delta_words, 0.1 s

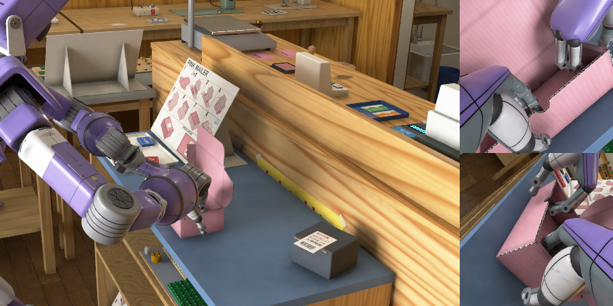R -56 841 1575, 34 92 18, -38 -4 92, 30, tips 15 24 124, 24 69 125, 7 70 125, -10 40 65. L -156 827 1674, 14 99 4, -96 14 -25, 26, tips 15 -27 124, 21 -67 125, 4 -67 125, -12 -68 122. Base. Camera 1670, 1 37 93, 100 -3 0

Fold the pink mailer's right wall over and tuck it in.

R left 1 down 19 tipnear 2 tipleft 2 open 1t499500500i500500499m500500500r499503511 L right 2 down 1 away 1 tipaway 0 open 1t500500500i500499500m500501500r500500500
